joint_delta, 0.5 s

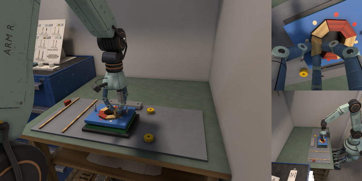R joints 3 8 115 1 46 -43, 392 -18 92, -1 1 -100, 78 63 0, 20, tips 0 -19 147, 16 9 147, -14 8 146. Torso joints 190. Base. Camera -138 -256 417, 87 27 -41, 28 -96 -4

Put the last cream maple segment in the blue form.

R502509515501477496485t500505498i496494498m502498499 B500500500
